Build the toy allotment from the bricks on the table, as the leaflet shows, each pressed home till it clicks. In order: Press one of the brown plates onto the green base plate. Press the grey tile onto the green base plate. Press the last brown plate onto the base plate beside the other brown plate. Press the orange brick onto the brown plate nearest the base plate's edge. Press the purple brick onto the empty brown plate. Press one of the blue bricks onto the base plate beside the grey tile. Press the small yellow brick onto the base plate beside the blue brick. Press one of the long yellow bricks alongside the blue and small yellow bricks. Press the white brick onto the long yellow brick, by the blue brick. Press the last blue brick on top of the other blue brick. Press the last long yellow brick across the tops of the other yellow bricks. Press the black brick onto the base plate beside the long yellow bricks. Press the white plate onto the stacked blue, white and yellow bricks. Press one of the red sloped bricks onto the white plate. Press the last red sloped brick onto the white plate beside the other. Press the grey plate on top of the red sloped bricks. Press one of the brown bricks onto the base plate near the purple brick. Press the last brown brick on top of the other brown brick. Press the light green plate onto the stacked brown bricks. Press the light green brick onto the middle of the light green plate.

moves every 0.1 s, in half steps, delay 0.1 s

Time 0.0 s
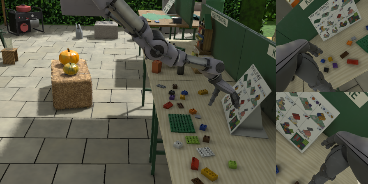C524 R607654572500600500600500505096t515488623i526605624m505606625r484606622l460602603e518574529 L532634680500600500400500495096t515512623i526395624m505394625r484394622l460398603e434552684

hold
Rm500498500
Rm500481499r501490501l500498501
Rm500456485r504458494l505476507
Rm500445462r505437467l511447495
Ri500499500m500458456r504449447l512440467
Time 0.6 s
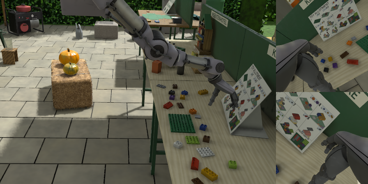C524 R607654572500600500600500505086t515488623i526605624m505573618r486578620l463587609e518574529 L532634680500600500400500495096t515512623i526395624m505394625r484394622l460398603e434552684

Rm500482469r501477457l507461453
Rr500496479l502489465
Ri500501500m500499494r500499493l499501485
Rm500500495r500500495l500501494
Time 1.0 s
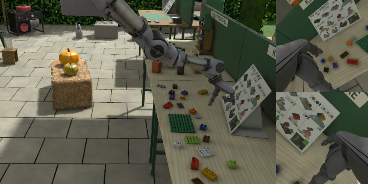C524 R607654572500600500600500505071t515488623i526604625m505544579r489540571l473537564e518574529 L532634680500600500400500495096t515512623i526395624m505394625r484394622l460398603e434552684

hold
R503500495499502497500r500501498
R509502486499506494500
R512504477499508490500
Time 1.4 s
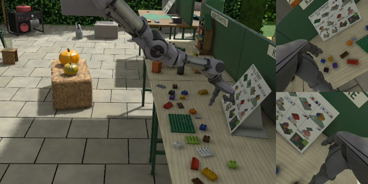C524 R608654572501600500600499504072t515488623i526605625m505544574r489540566l473537560e518574529 L532634680500600500400500495096t515512623i526395624m505394625r484394622l460398603e434552684

R516504470500512486500
R522504462498514480500
R526502455499516476500
R528500449499516471500
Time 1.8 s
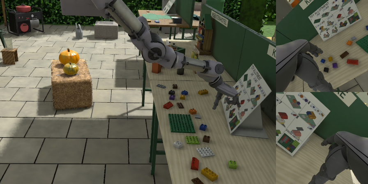C524 R611655566511599499599489497072t515488623i526605625m505544574r489540566l473537560e516576528 L532634680500600500400500495096t515512623i526395624m505394625r484394622l460398603e434552684

R527496446501516468500
R525492442504514464500
R524486439505510463500
R518484441505506463500
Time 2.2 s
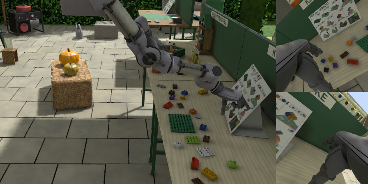C524 R618653553535594498592465485072t515488623i526605625m505544574r489540566l473537560e512581525 L532634680500600500400500495096t515512623i526395624m505394625r484394622l460398603e434551684

R515480443507500462500
R507476448509496463500
R502468452511488464500
R501458465514478466500
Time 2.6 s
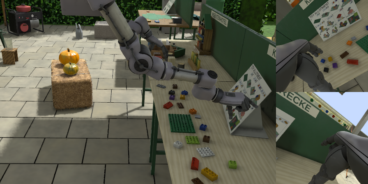C524 R622648542559581504580443483072t515488623i526605625m505544574r489540566l473537560e505586521 L532634680500600500400500495096t515512623i526395624m505394625r484394622l460398603e434551684

R496450476515468472500e463522477
R486452484513462482500e463520477
R472464485510458495500
R457478478506460509500
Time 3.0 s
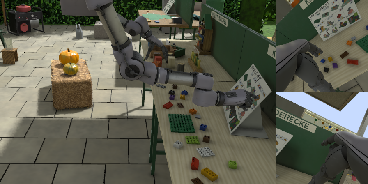C524 R621639538567569527573431495072t515488623i526605625m505544574r489540566l473537560e497591516 L532634680500600500400500495096t515512623i526395624m505394625r484394622l460398603e434551684

R448492470503466521500
R441506458499476532500
R438514444493486541500
R435516431490496546500
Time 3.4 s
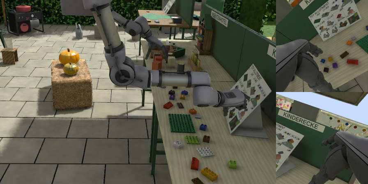C524 R609638531547578540583445511072t515488623i526605625m505544574r489540566l473537560e489595510 L532634680500600500400500495096t515512623i526395624m505394625r484394622l460398603e434552684

R435514419488508549500
R437510408486520548500
R435504400483530546500
R438496400482538540500
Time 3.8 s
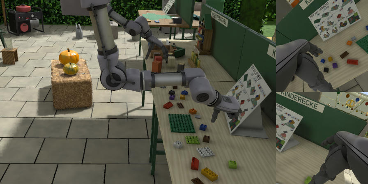C524 R596641516523592532596472509072t515488623i526605625m505544574r489540566l473537560e482597504 L532634680500600500400500495096t515512623i526395624m505394625r484394622l460398603e434552684

R441486402481544533500
R445480407481546526500
R448474413482546522500
R451472420483546515500
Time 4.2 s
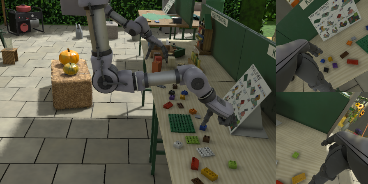C524 R581638493506599514597498478072t515488623i526605625m505544574r489540566l473537560e475598500 L532634680500600500400500495096t515512623i526395624m505394625r484394622l460398603e434552684

R458470431485542509500
R462472443487538506500
R469474455488532504500
R478480467491524504500
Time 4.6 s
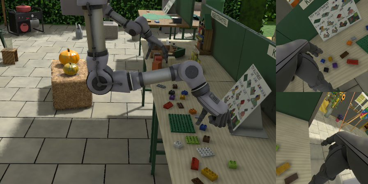C524 R572632478502600503587500450072t515488623i526605625m505544574r489540566l473537560e471598497 L532634680500600500400500495096t515512623i526395624m505394625r484394622l460398603e434552684

R486486477494516501500
R493494489497508501500
hold
hold
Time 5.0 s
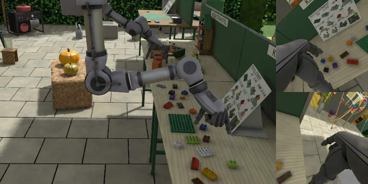C524 R569630474501600500581499442072t515488623i526605625m505544574r489540566l473537560e469598496 L532634680500600500400500495096t515512623i526395624m505394625r484394622l460398603e434552684

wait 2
Rt500503501i500497501
Rt500506501i499494501
Rt500509501i499491501
Rt500510500i499490500
Rt500510500i499490499
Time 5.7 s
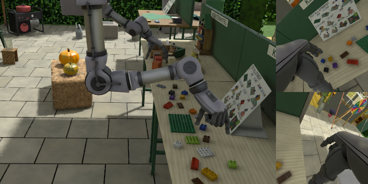C524 R569630474501600500581499442062t515494624i525598626m505544574r489540566l473537560e470598496 L532634680500600500400500495096t515512623i526395624m505394625r484394622l460398603e434552684

Rt500510495i499490494
Rt500511490i499490490
Rt500505493i500496493
Rt500504493i500496493
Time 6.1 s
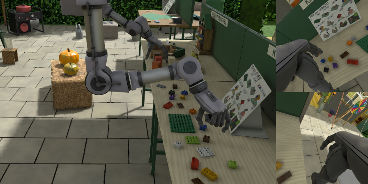C524 R569630474501600500581499442041t515508620i524584620m505544574r489540566l473537560e470598496 L532634680500600500400500495096t515512623i526395624m505394625r484394622l460398603e434552684

Rt500502499i500499499
Rt500508500i499493499m500500498r500500498l500500498
Rt500502497i500499498m500499500r500499500l500501500
Rt500503499i500496499m500500499r500500499l500500499
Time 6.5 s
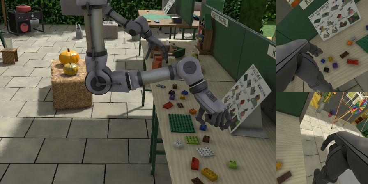C524 R569630474501600500581499442031t515514615i524578615m505544573r489540565l473537559e470598496 L532634680500600500400500495096t515512623i526395624m505394625r484394622l460398603e434552684

Rt500507499i499494498m500500497r500501498l500501498
Rt500498499i500502500m500500501r500500501l500500501
Rt500501499i500500499m500500501r500500501l500500501
Rt500503499i500497499m500500498r500500498l500500498
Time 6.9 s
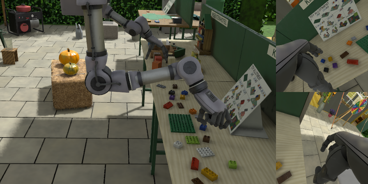C524 R569630474501600500581499442028t516517613i523576614m505543573r489540565l473538559e470598496 L532634680500600500400500495096t515512623i526395624m505394625r484394622l460398603e434552684

Rt500497499i500503499m500500501r500500501l500500501
Rr500500501l500500501
B500502502
B499509510
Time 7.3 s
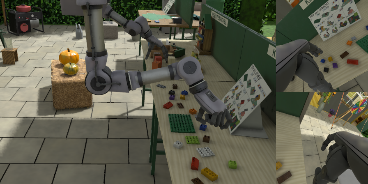C524 R569630474501600500581499442031t515515612i524579613m505543574r489540566l473538559e470598496 L532634680500600500400500495096t515512623i526395624m505394625r484394622l460398603e434552684

B498521522
B496534536
B494545548
B493555558
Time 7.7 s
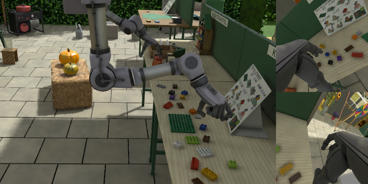C524 R574630492501600500586499448033t515513612i524580613m505543574r489540566l473538559e472598505 L521634695500600500401500488096t515512623i526395624m505394625r484394622l460398603e425552690

B492562565
B491566569
B489567572
B489566571
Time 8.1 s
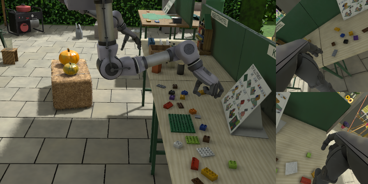C524 R578630535501600500593499463033t515513612i524580613m505543574r489540566l473538559e475598533 L493634727500600500404500472096t515512623i526395624m505394625r484394622l460398603e396552707

R499500498 B491562567
B492555559
B493548552
B495538541
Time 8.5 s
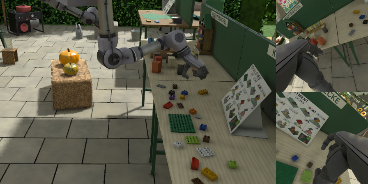C524 R573630586501600500598499481033t515513612i524580613m505543574r489540566l473538559e473598564 L453634757500600500411500453096t515512623i526395624m505394625r484394622l460398603e362551719

B497526528
B499513514
hold
hold
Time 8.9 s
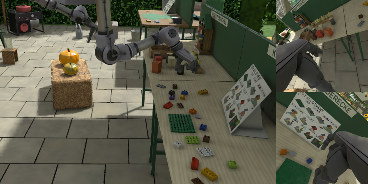C524 R567630609501600500600499490033t515513612i524580613m505543574r489540566l473538559e470598578 L431634768500600500416500446096t515512623i526395624m505394625r484394622l460398603e345551722

hold
hold
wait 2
E497500
E482497
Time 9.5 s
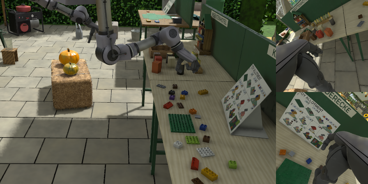C524 R567630608501600500600499490033t515513612i524580613m505543574r489540566l473538559e470598577 L432634768500600500416500446096t515512623i526395624m505394625r484394622l460398603e345552722

E455491
E421485
E390478
E365474
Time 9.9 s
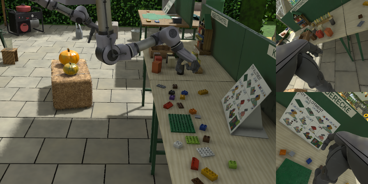C524 R567630608501600500600499490033t515513612i524580613m505543574r489540566l473538559e470598577 L432634768500600500416500446096t515512623i526395624m505394625r484394622l460398603e345552722

E350471
E348471
E356472
E377476
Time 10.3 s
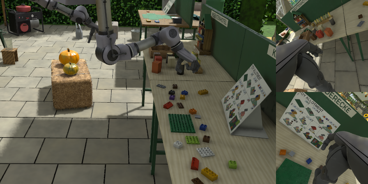C524 R567630608501600500600499490033t515513612i524580613m505543574r489540566l473538559e470598577 L432634768500600500416500446096t515512623i526395624m505394625r484394622l460398603e345552722

E408482
E444489
hold
hold
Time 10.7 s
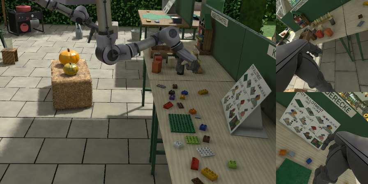C524 R567630608501600500600499490033t515513612i524580613m505543574r489540566l473538559e470598577 L432634768500600500416500446096t515512623i526395624m505394625r484394622l460398603e345552722

hold
hold
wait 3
R500504500 L500504500
R500514500e500514500 L500514500e500514500
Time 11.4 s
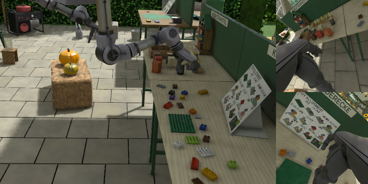C524 R567630608501600500600499490033t515513612i524580613m505543574r489540566l473538559e470598577 L432634768500600500416500446096t515512623i526395624m505394625r484394622l460398603e345552722

R500524500e500526500 L500524500e500522502
R500534500e500536500 L500532500e499530504
R500540500e500540500 L500540500e500542498
R500548500e498542500 L500550500e501556492
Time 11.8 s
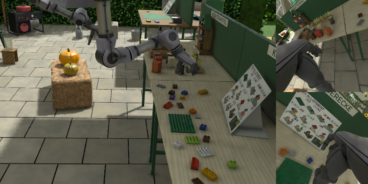C524 R567634608501600500600499490033t515513612i524580613m505543574r489540566l473538559e470603577 L432638768500600500416500446096t515512623i526395624m505394625r484394622l460398603e345556721

R500554500e498544498 L500556500e504564487
R500548500e500542500 L502548500e501552494
R500546500e500544498 L502544500e502548498
R500544500e500544500 L500544500e500544500
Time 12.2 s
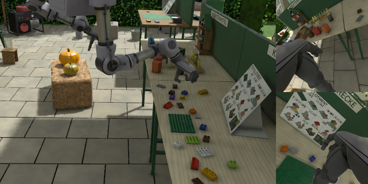C524 R567645608501600500600499490033t515513612i524580613m505543574r489540566l473538559e469612577 L432649768500600500416500446096t515512623i526395624m505394625r484394622l460398603e346568720

R500544500e500544500 L500544500e500544500
R500540500e500542500 L500542500e498538502
R500542500e500544500 L500542500e500542500
R500542500e500544500 L500542500e500540502
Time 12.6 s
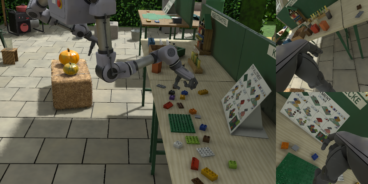C524 R567654608501600500600499490033t515513612i524580613m505543574r489540566l473538559e469621577 L432658768500600500416500446096t515512623i526395624m505394625r484394622l460398603e346577720

R500544500e500544500 L500544500e500544500
R500542500e500544500 L500542500e500542502
R500542500e500542500 L500542500e500542500
R500542500e500544500 L500542500e500542500
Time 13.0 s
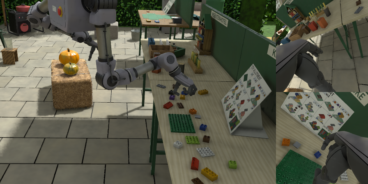C524 R567663608501600500600499490033t515513612i524580613m505543574r489540566l473538559e469630577 L432667768500600500416500446096t515512623i526395624m505394625r484394622l460398603e346586720

R500544500e500542500 L500544500e500544500
R500544500e500544500 L500544500e500544500
R500544500e500544500 L500544500e500544500
R500542500e500544500 L500544500e500542500
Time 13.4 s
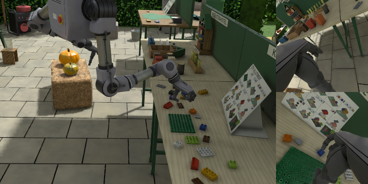C524 R567672608501600500600499490033t515513612i524580613m505543574r489540566l473538559e469639577 L432676768500600500416500446096t515512623i526395624m505394625r484394622l460398603e346595720

R500542500e500544500 L500542500e500540502
R500544500e500544500 L500544500e500546500
R500544500e500544500 L500544500e500544500
R500544500e500544500 L500542500e500542502
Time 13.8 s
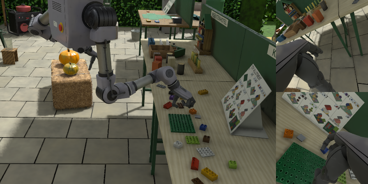C524 R567681608501600500600499490033t515513612i524580613m505543574r489540566l473538559e469648577 L432685768500600500416500446096t515512623i526395624m505394625r484394622l460398603e345604720

R500544500e500544500 L500542500e500542502
R500538500e500542500 L500540500e498538502
R500534500e502544500 L500534500e497528510
R500522500e502534500 L500522500e498514514
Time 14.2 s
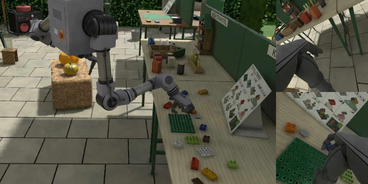C524 R567690608501600500600499490033t515513612i524580613m505543574r489540566l473538559e469657577 L432694768500600500416500446096t515512623i526395624m505394625r484394622l460398603e345613720

R500512500e502520500 L500512502e499508508
R500504500
hold
hold
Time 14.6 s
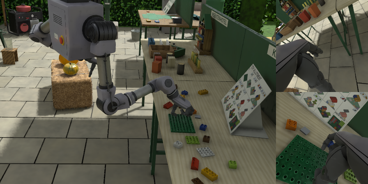C524 R567693608501600500600499490033t515513612i524580613m505543574r489540566l473538559e470662577 L432697768500600500416500446096t515512623i526395624m505394625r484394622l460398603e345615722

hold
hold
R502500498
R505498491500502500500
R512498472500510500500
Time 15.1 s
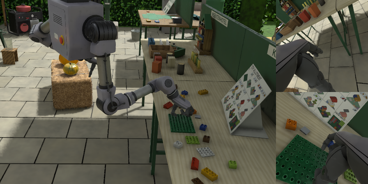C524 R567693608501600500600499490033t515513612i524580613m505543574r489540566l473538559e470662577 L432697768500600500416500446096t515512623i526395624m505394625r484394622l460398603e345615722

R522500449500518500500
R530500423500524500500
R538500408500530500500
R541500400500534500500
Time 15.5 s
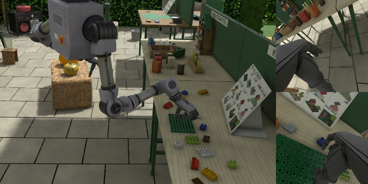C524 R572693596501600500597499477033t515513612i524580613m505543574r489540566l473538559e474661568 L432697768500600500416500446096t515512623i526395624m505394625r484394622l460398603e345615722

R541500400500534500500
R541500398498532500500 L500500500
R541500398498532500500
R542500402500534500500
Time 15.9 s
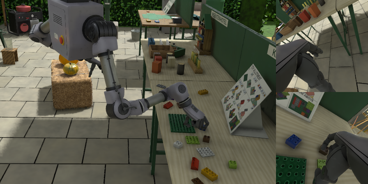C524 R581693574501600500589499454033t515513612i524580613m505543574r489540566l473538559e484655551 L432697768500600500416500446096t515512623i526395624m505394625r484394622l460398603e345615722

R542500402500534500500
R541500400498534500500
R543500398498534500500
R541500400500532500500
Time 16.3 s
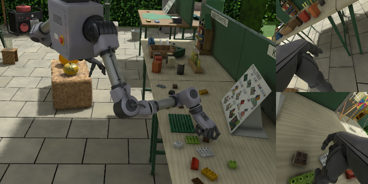C524 R589693556500600500577500436033t515513612i524580613m505543574r489540566l473538559e493647539 L432697768500600500416500446096t515512623i526395624m505394625r484394622l460398603e345615722

R540498404500532498500
R535498413498530498500
R531500425498524500500
R522500449500516500500
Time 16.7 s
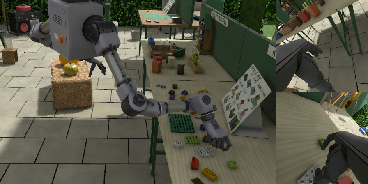C524 R598693534500600500559499419033t515513612i524580613m505543574r489540566l473538559e502640535 L432697768500600500416500446096t515512623i526395624m505394625r484394622l460398603e345615722

R514500466500510500500
R504500485498506500500
hold
R500502502
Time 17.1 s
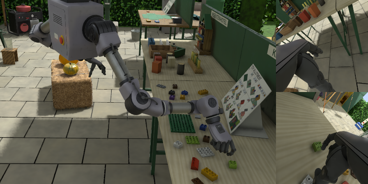C524 R600693528500600499553499415033t515513612i524580613m505543574r489540566l473538559e505638535 L432697768500600500416500446096t515512623i526395624m505394625r484394622l460398603e345615722

hold
R500500500
B500499499
B500500489
B499501473
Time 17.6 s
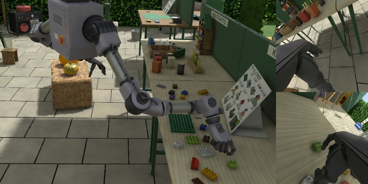C524 R600693528500600499553499415033t515513612i524580613m505543574r489540566l473538559e505638535 L432697768500600500416500446096t515512623i526395624m505394625r484394622l460398603e345615722

B498501454
B498501442
B498501438
B498501441
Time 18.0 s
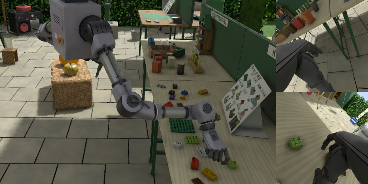C524 R588693509500600499543499410033t515513612i524580613m505543574r489540566l473538559e495638526 L448697766500600500410500456096t515512623i526395624m505394625r484394622l460398603e357615730

B498501451
B498501469
hold
hold
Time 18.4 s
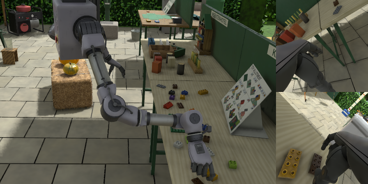C524 R571693488500600499530499405033t515513612i524580613m505543574r489540566l473538559e480638517 L467697761500600500405500468096t515512623i526395624m505394625r484394622l460398603e372615739

hold
hold
hold
R497508499
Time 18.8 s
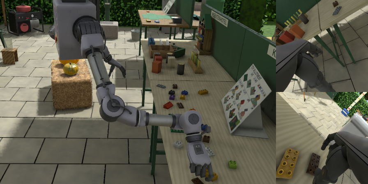C524 R569693487500600499529499404033t515513612i524580613m505543574r489540566l473538559e479638517 L468697761500600500405500469096t515512623i526395624m505394625r484394622l460398603e372615739

R497516499
R495526498500498500500
R497530497
R497532499
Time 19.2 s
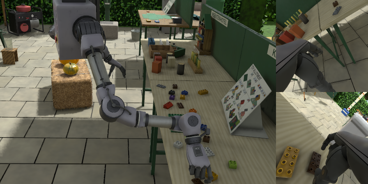C524 R569696486500600499530499405033t515513612i524580613m505543574r489540566l473538559e479639518 L468697761500600500405500469096t515512623i526395624m505394625r484394622l460398603e372615739

R498526501
R498518501
R499512498t500501498i500498498
Rt500505497i500495497
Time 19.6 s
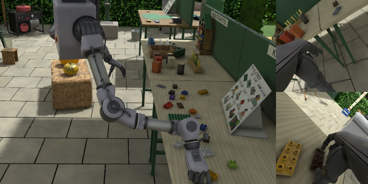C524 R568701486500600499530499405033t515513612i524580613m505543574r489540566l473538559e479641521 L468697761500600500405500469096t515512623i526395624m505394625r484394622l460398603e372615739

R500504500i500495498
Rt500504498i500496499
Rt500501500i500499499
Rt501504500i500496499m500500498r500500498l500500499
